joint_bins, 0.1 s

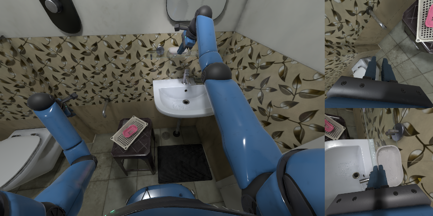R joints 4 91 30 19 -94 87, 832 -199 1113, 45 29 -84, 88 1 47, 2. L joints 30 33 112 3 -114 97, 568 484 894, 47 22 -85, -69 -51 -51, 19. Torso joints 464. Head -6 48. Camera 109 -8 1389, 67 -7 -74, -11 -99 0

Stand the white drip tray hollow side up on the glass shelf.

128 125 133 128 126 129 0 128 128 128 128 128 128 51 128 128 128
